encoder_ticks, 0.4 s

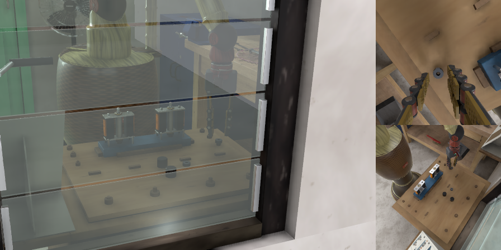R joints -18 17 44 86 0 32 -129, 551 172 70, 0 0 -100, -55 -83 -1, 34. Torso joints 257. Base. Camera 1772 -566 596, -83 43 -34, 45 89 2
1842,2242,2548,3027,2053,2416,584,34,257,0,0,2048

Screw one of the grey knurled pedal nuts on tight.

1843,2255,2553,3021,2054,2405,583,34,257,0,0,2048
